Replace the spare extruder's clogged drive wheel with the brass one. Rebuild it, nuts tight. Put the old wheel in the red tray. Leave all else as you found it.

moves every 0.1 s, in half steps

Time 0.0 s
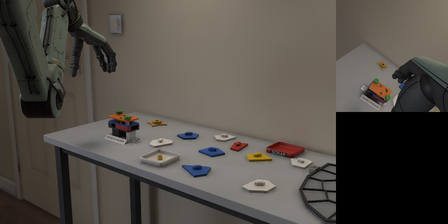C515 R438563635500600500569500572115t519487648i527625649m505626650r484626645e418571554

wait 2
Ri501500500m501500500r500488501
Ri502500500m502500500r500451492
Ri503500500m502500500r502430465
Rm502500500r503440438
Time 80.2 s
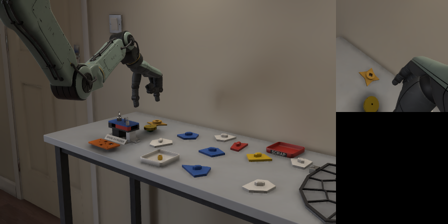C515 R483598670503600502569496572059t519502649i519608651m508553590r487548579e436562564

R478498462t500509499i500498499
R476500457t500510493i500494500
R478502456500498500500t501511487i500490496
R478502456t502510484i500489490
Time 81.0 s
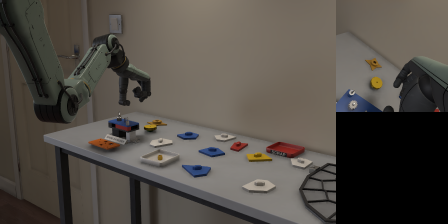C515 R473598651504600505569494572027t522525629i522588632m508553590r487548579e429574547

R481506461500500500500t500508499i501491499
R483508466i501490500
R486512474t501503500i501495500
R490514481500500500500t501505500i501495500
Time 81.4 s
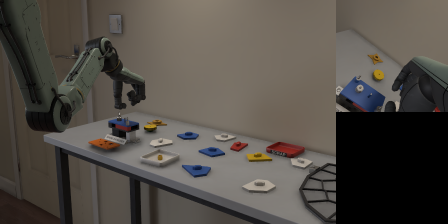C515 R469600643504600505569493572013t522533629i523578631m508553590r487548579e426577539

R494514489t500497500i500498499
R497510495t500501498i501493497m500500498r500501498
R500506497t500499500i500499500m501500500r500500501
Rt500503501i500500501m500500501r500500501
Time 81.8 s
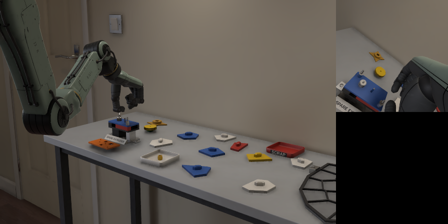C515 R468602642504600505569493572009t522534628i524573629m508552588r487549578e425578537

Rt500504501
Rt500504499i500496499m500500499r500500499
R500502500t500501500i499500500m499500500r500501500
R500512500t500500499i500499499m499500500r500501500
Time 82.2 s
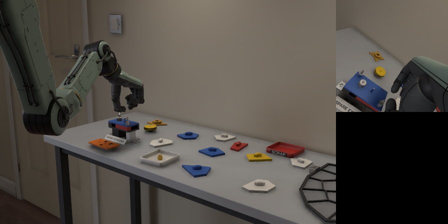C515 R468602642504600505569493572006t522538628i524573630m508552589r487548579e425578537

R500522500500498500500t500500501i500502500m500500501r500500501
R500532500t500501500
R501538501
R500534500
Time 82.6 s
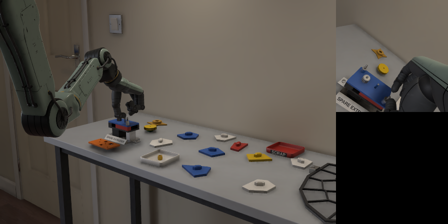C515 R468609642504600505568493573006t522538629i524574630m508552590r487548580e425579535

R500528500
R500524500
R499520499
R500512500
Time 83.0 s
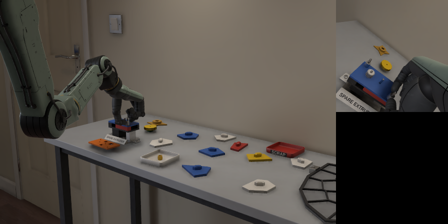C515 R468614642504600505568493573006t522538629i524574630m508552590r487548580e424580534

R500504500
hold
hold
R501500501t500501500i500499500
R503500503t500505500i500496500
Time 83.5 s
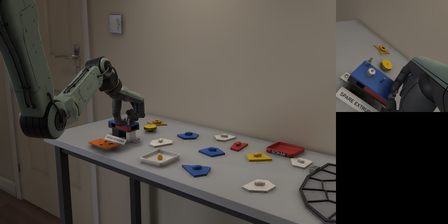C515 R468615642504600505568493573006t523538629i524574630m508552590r487548580e424580534

hold
Ri501496500
R500498500t500498500i501496501
Ri501496501
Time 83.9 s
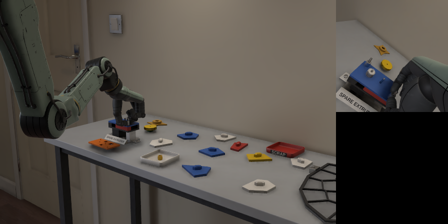C515 R468615642504600505568493573001t522541629i525570631m508552590r487548580e424579534

Rt500501499i500499499r500500499
Rt501505498i500499498m500500497r500500497
Rt501506498i500499498m500499496r500500496
Rt500505498i500497498
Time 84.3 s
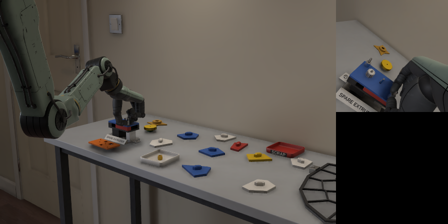C515 R468615642504600505568493573000t523541628i525569630m508552587r487549578e424579534

Rm500500496r500500496
Rm500500496
R500498500m500500496r500500497
R500490500m500500496r500501497
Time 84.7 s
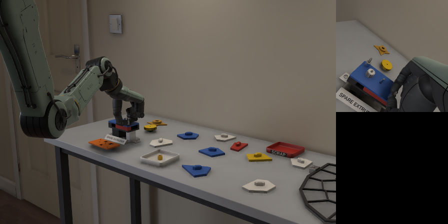C515 R468615642504600505568493573000t522542628i524569630m508552583r487549574e424579534

R500480500m500500496r500501497
R500476500
R500474500m500501497r500501497
R500474500
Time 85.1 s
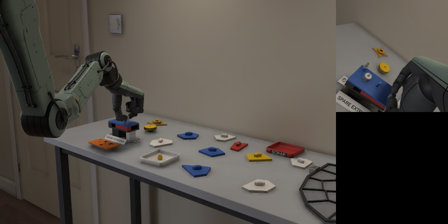C515 R468610642504600505568493573000t522542628i524569630m508552579r487550571e425579535

R500472500
R497464500i501496499m500501498r500501498
R489456501
R462460498
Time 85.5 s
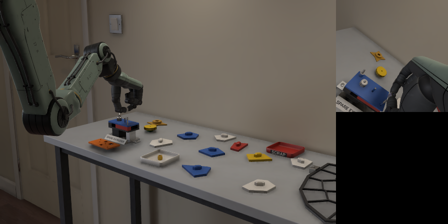C515 R468603642504600505568493573000t522542628i525569630m508554576r487551568e425578537

R433472497
R412486496
R405498498499502499500
R412514499
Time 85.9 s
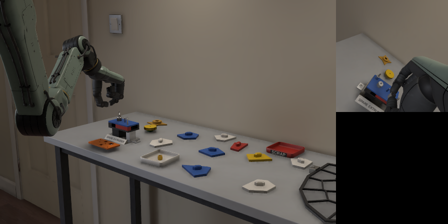C515 R449598642505600505568493572000t522542628i525569630m508554575r487551567e419579536

R425532497
R443560497
R457584500
R473598500
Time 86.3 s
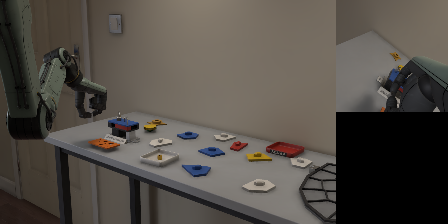C515 R435611642505600504569493572000t522542628i525569630m508554575r487551567e415580532

R486596498
R494576497501500501500
R499556499
R500536500
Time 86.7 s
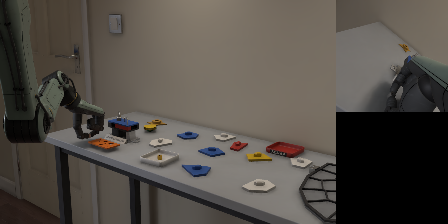C515 R433628642505600505569493572000t522542628i525569630m508554575r487551567e415581528

R500522500
R500512500
hold
Rt501503500i500496498r500501500
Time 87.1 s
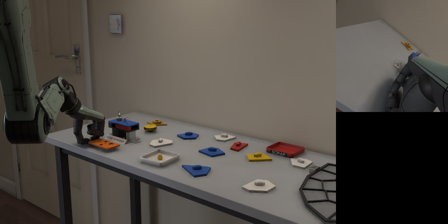C515 R433631642505600505569493572000t522542628i525569630m508554575r487551567e415581528

hold
Rt501502499i500497498
Rt500501499i500499500r500499500
Rt499500499i500501500
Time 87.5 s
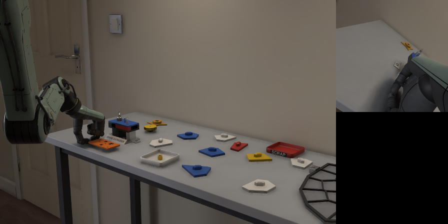C515 R433631642505600505569493572001t523541629i524569630m508554575r487552567e415581528

hold
Rt500499500i500501500
Rt500499500i500501500
R501496501t500497500i500503500
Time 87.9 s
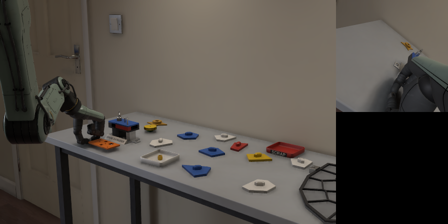C515 R433631642505600505569493572003t522540629i524570631m508554575r487551567e415581528

R501486501t500496500i500505500
R500474500m500499503r500499502
R500458500t500499500m500499507r500499506
R501440501i499501500m500500508r500499506
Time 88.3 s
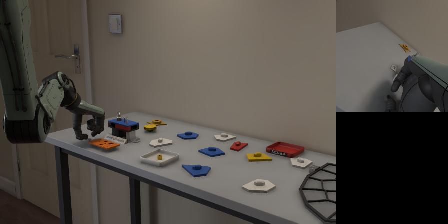C515 R434625642505600505569493572008t522537628i524575631m508553579r487550569e415581528

R506420505m500500507r500499507
R512406511m500500507r500499506
R522408520r500499506
R533418529
